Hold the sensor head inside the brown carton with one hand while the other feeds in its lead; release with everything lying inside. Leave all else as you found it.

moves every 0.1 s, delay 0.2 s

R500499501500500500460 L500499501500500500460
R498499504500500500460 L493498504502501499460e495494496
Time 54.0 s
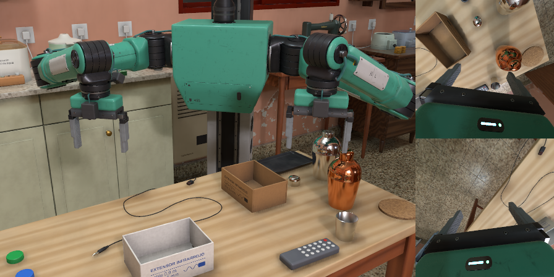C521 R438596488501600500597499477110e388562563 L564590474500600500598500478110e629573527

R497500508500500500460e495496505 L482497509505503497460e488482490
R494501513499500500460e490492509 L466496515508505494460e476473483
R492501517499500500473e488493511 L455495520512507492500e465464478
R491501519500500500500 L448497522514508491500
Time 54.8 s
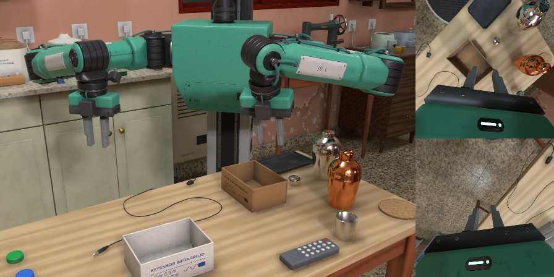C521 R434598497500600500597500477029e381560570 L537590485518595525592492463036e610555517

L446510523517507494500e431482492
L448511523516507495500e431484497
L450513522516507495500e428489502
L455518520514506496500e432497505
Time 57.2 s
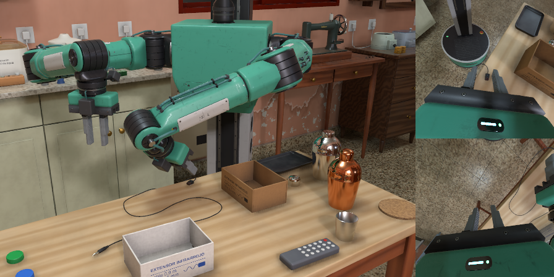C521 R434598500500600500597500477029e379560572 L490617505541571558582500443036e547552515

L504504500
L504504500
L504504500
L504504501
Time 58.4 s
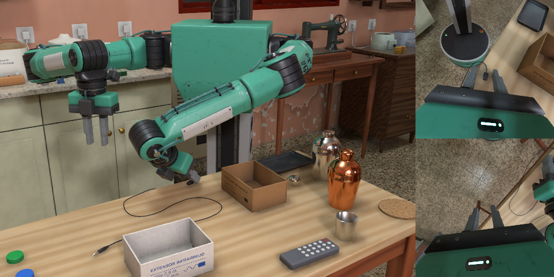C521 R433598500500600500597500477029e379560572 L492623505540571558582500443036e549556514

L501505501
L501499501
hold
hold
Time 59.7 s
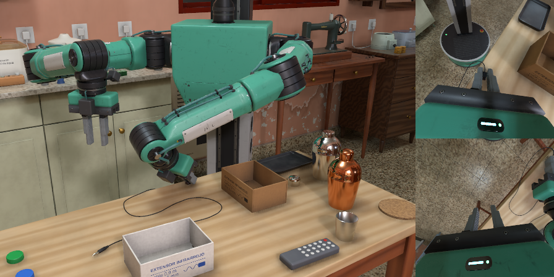C521 R434598500500600500597500477029e379560572 L492625505540571558582500443011e549557514

L501499501500500500504
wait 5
L501487499499498500500
L500473498498496500500
L501460496497493501500e509479499
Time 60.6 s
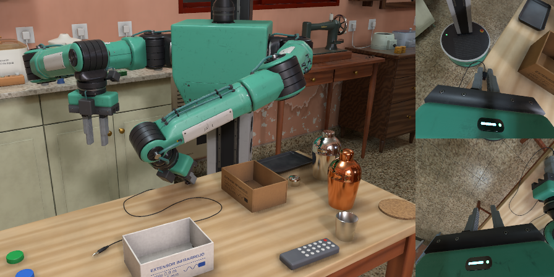C521 R433598500500600500597500477029e379560572 L492624505540571558582501443011e549557514

L506455494497489501500e517473499
L517458489496481502500
L528468486495475503500
L536480484496472503500
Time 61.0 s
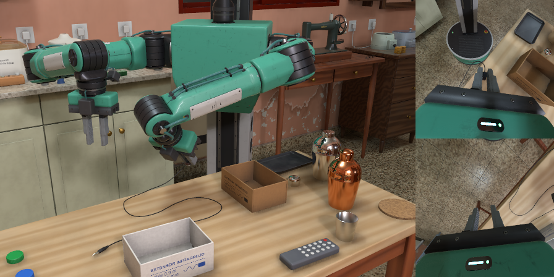C521 R433598500501600500597500477029e379560572 L493608503531574560589499455011e554547514

L539488483498471502500e559493500
L539492483500470501500e556496503
L538492484502471502500e554498506
L539493484504472502500
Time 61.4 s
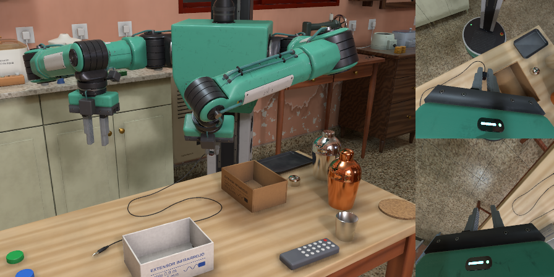C521 R434598500500600500597500477029e379560572 L508600495503578563600501495011e579540512

L539497484506473502500
L536505485507477501500
L531513488507482501500
L522517492504489501500e519522503
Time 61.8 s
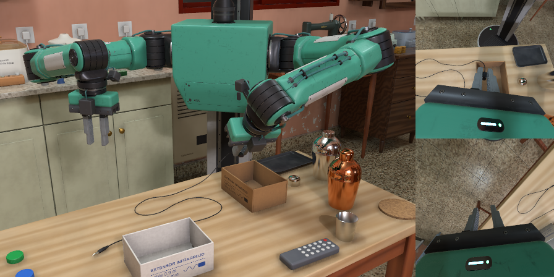C521 R434598500500600500597500477029e379560572 L524599488475573563594502535011e602541516

L515517495502495500500e510521501
L507510498e501512499
L502503500
hold
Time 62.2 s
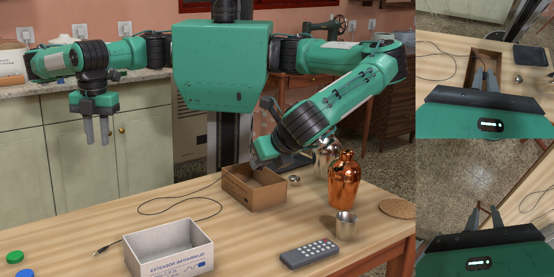C521 R434598500500600500597500477029e379560572 L533606484465569563588500548011e613549518

hold
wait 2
L499499501500499500500
hold
hold
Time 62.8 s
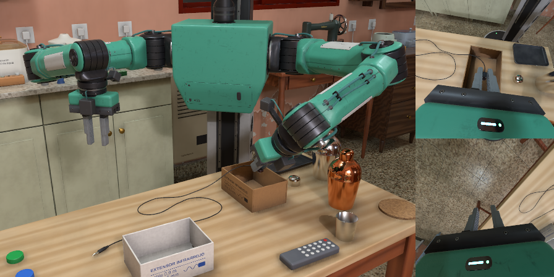C521 R434598500500600500597500477029e379560572 L532606484465570563587500548011e612549518

hold
L500507501
L500515501
L500519500
L500520499
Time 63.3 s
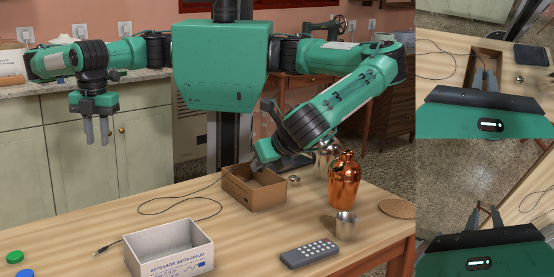C521 R434598500500600500597500477029e379560572 L532607484465570563587500549011e612550518

L500518500
L501515501e494506497
L501508501
L500502501499500500500
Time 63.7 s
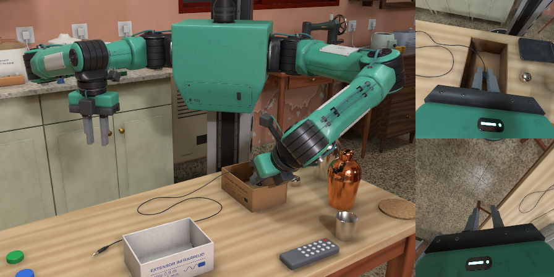C521 R434598500500600500597500477029e379560572 L532616484465569563587500549011e611554517

hold
hold
R511501495500503500500
R524503489500507500500
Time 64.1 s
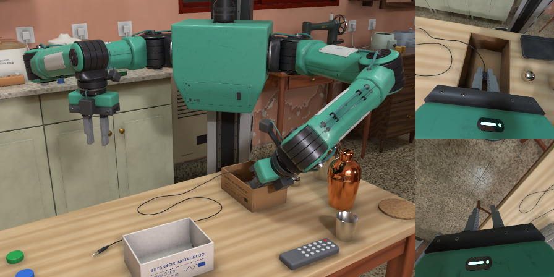C521 R434598500500600500597500477029e379560572 L532618484465570563587500549011e611554517

R539505482500510500500
R547506477499513500500
R552507475499515500500
R554507475500515500500
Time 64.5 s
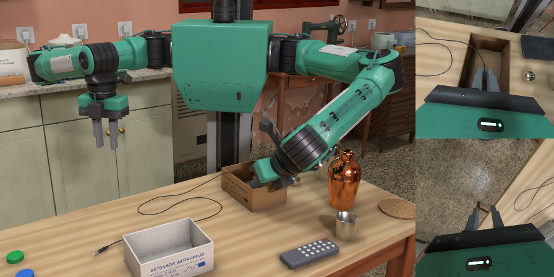C521 R443599495500600501595500469029e385561566 L532618484465570563587500549011e611554517

R554507474500515500500
R553508474499515500500
R547513478499514500500
R539519482499511500500
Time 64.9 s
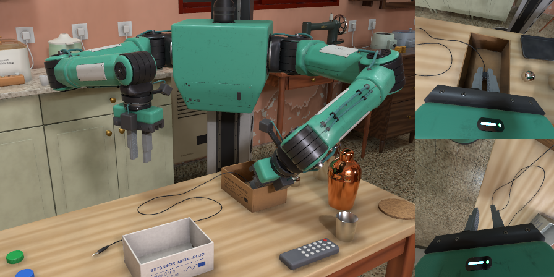C521 R465602484500600501586500449029e404561552 L532618484465570563587500549011e611554517

R524525488499507500500
R511529495
R501531499499501500500
R499530501
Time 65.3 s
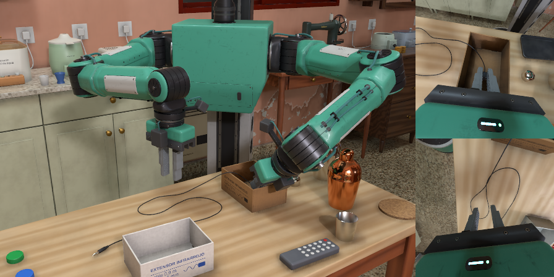C521 R482610475500600501576501435029e420564544 L533618484465570563587500549011e611554517

R499526501
R500522501
R499512501
hold
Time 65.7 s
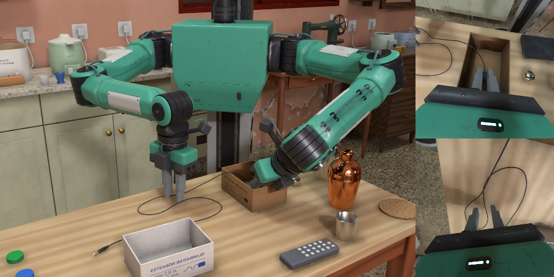C521 R482623475500600500576501435029e421570544 L532618484465570563587500549011e611554517

R499499501
hold
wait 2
R499499501
R498499502
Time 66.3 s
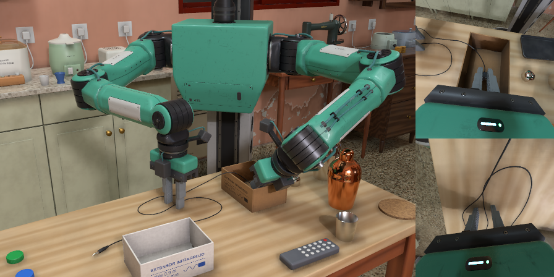C521 R482627475500600500576500435029e421572545 L532618484465570563587500549011e611554517

hold
hold
R499499501
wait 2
R499501501
R499503501
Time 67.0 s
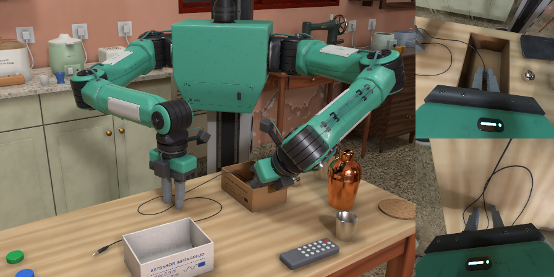C521 R482627475500600500576500435029e421572545 L532618484465570563587500549011e611554517

R499504501
R499499501
hold
hold
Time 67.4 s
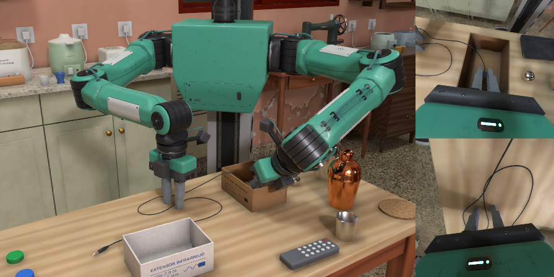C521 R482627475500600500576500435029e420572545 L532618484465570562587500549011e611554517

hold
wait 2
R500499501500500500472
hold
hold
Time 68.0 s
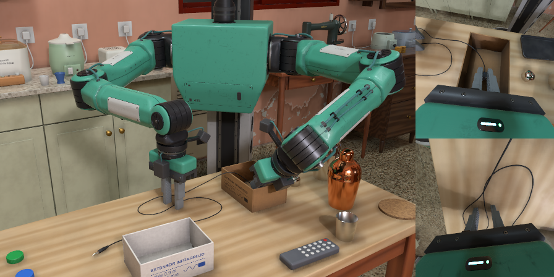C521 R482627475500600500576500435029e421572545 L532618484465570563587500549011e611554517

hold
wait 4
R499494502
R500482502500499499500
R501467502499497499500
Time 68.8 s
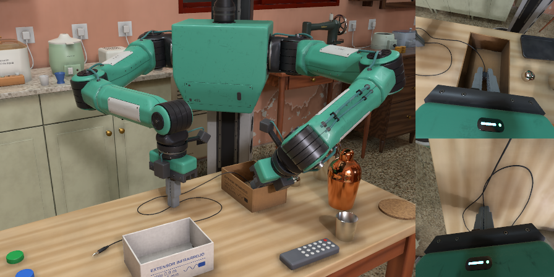C521 R482627475500600500576501435000e421572545 L532618484465570563587500549011e611554517

R502454503499496500500
R502457503500496500500
R502476502
R500494501
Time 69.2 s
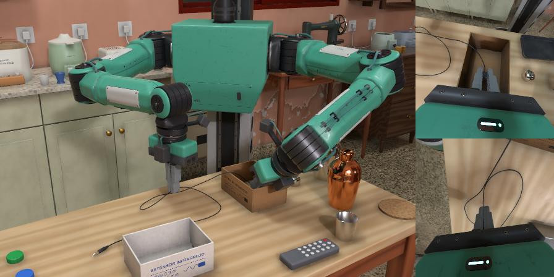C521 R482615475500600499578499437000e420566544 L532618484465570563587500549011e611554517

hold
hold
R508491505499497500500
R518481509499494500500
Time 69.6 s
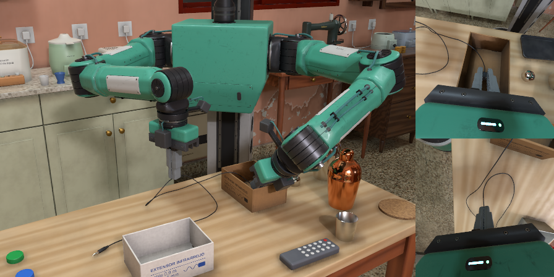C521 R483609475500600500579500439000e421563544 L532618484465570563587500549011e611554517

R529472512498491499500
R535468514498489499500
R537465516498487499500
R538465517498487498500
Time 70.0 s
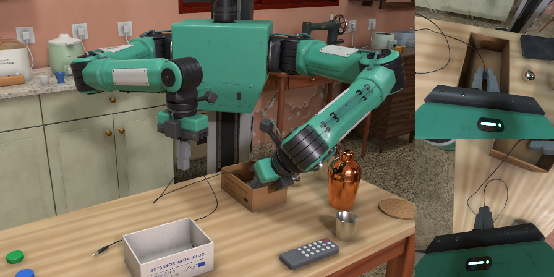C521 R490603478501600498584498445000e423560543 L532618484465570563587500549011e611554517

R538465516498487498500
R537465516498487499500
R538464517498487499500
R537468517497488499500
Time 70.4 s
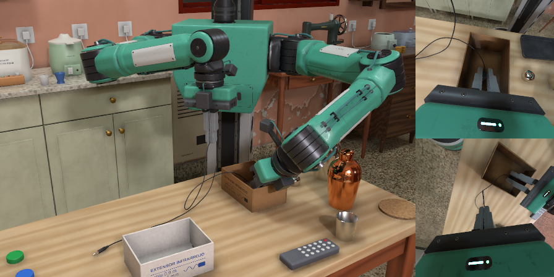C521 R506588484504600496592495462000e432552541 L532618484465570563587500549011e611554517

R533488516497489499500
R527512514498490499500
R517534510499493499500
R508547507500495500500
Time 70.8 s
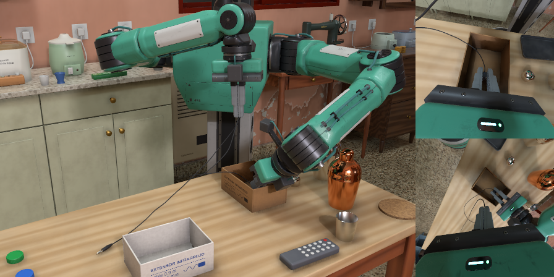C521 R524578491506600492598493481000e443547540 L533618484465570563587500549011e611554517

R504552506500497500500
R503551505500497500500e498533499
R503547504499497500500
R503544502499496500500
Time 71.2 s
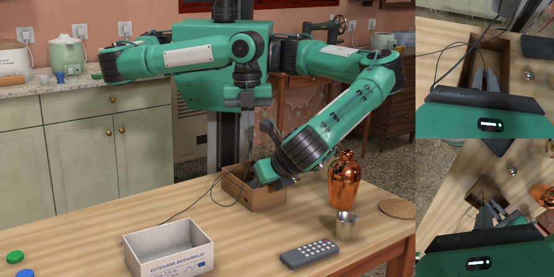C521 R528598494507600493599493488000e442559539 L532618484465570563587500549011e611555517

R502539500500495500500
R502535499500495500500
R502529499499496500500
R501523500499497500500
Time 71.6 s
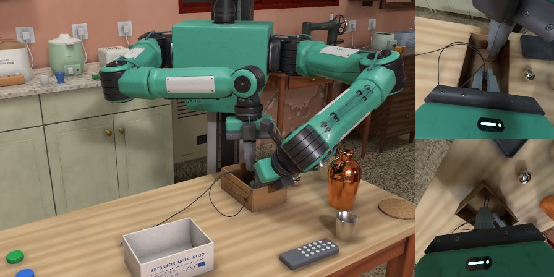C521 R529614494507600493600493494000e442566539 L532618484465570563587500549011e611555517

R500513500
hold
hold
hold
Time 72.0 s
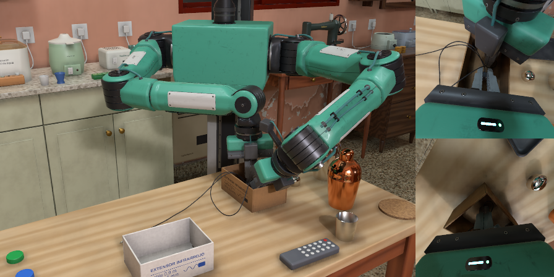C521 R530625494507599492600493498000e443571539 L532618484465570563587500549011e611555517

hold
hold
R499499501500500500512
hold
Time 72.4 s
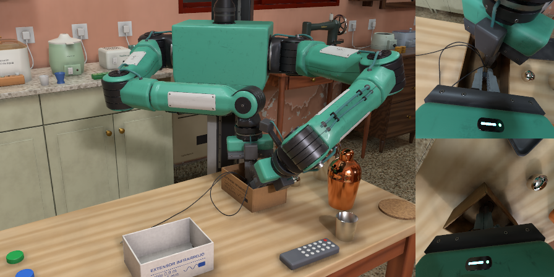C521 R530624493507599492600493498000e443571539 L532618484465570563587500549011e611555517

hold
hold
R499494502
R499483503
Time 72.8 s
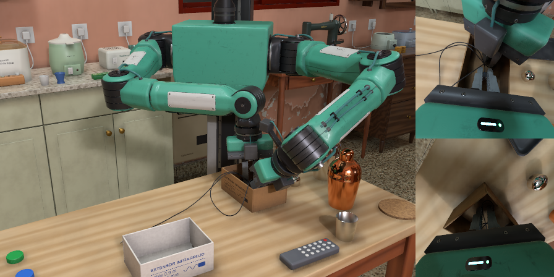C521 R530624493507599492600493498012e443571539 L532618484465570563587500549011e611555517

R498471503
R497461504
R494457508500502500500
R487458514501507500500
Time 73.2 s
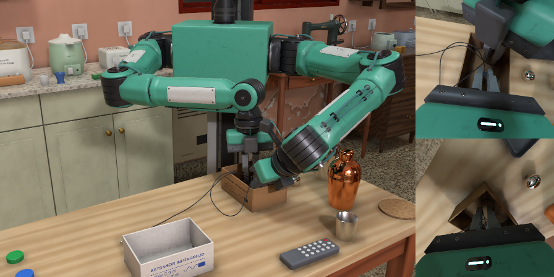C521 R529618494507599492600493498012e442568539 L532618484465570563587500549011e611555517

R480462520502513500500
R474468527503518500500e476491504
R473474529503520500500
R477482524503516500500
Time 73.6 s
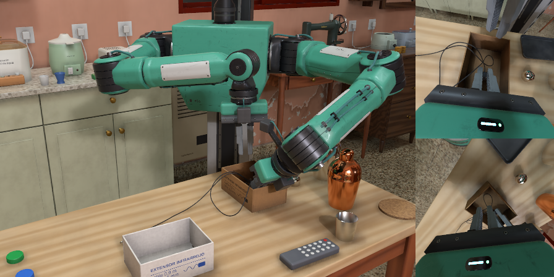C521 R525601499506600493599493488012e437559540 L532618484465570563587500549011e611555517

R485489516502511500500
R493495508
R498498503
hold
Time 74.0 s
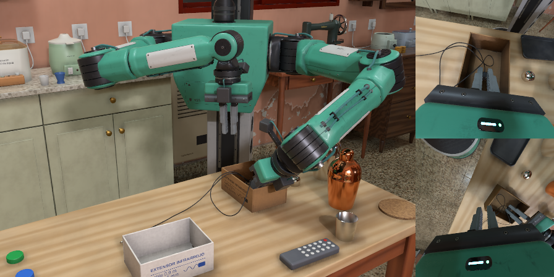C521 R516593508505600495594494466012e428557542 L532618484465570563587500549011e611554517

hold
R498501496500510500516
R496503489500521499500
R495505482500532498500
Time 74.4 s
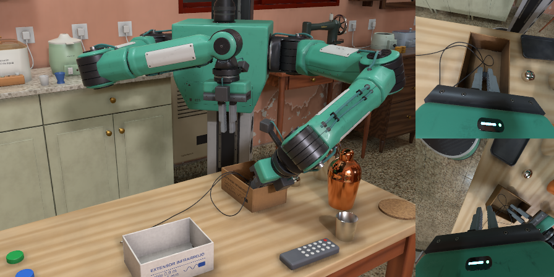C521 R515593509504600495593494465012e428557542 L532618484465570563587500549011e611554517

R493507478501539497500
R493508475501543496500
R492508474500545496500
R493508474500546496500
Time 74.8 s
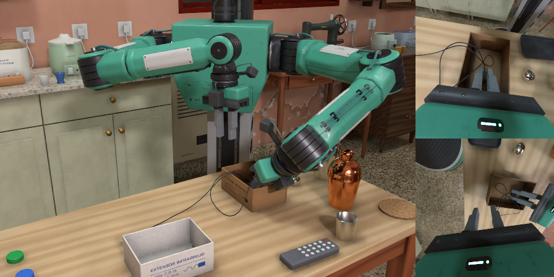C521 R514595502504600495570493429028e428558542 L532618484465570563587500549011e611554517

R493508474501545496500
R493508474501545496500
R493508474501546496500
R493509474500546496500
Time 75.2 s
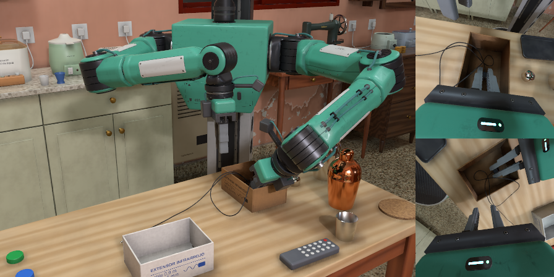C521 R511599490506600493510493401028e430560541 L532618484465570563587500549011e611554517

R493510474500545496500
R493516476501541495500
R495522478501536496500e511516499
R497526485500524497500e511519498
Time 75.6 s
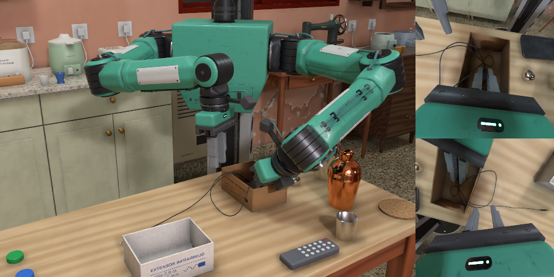C521 R507604477506599491439497420028e434563540 L532618484465570563587500549011e611554517

R500528492499512499500
R501529496
R501529498
R501526498
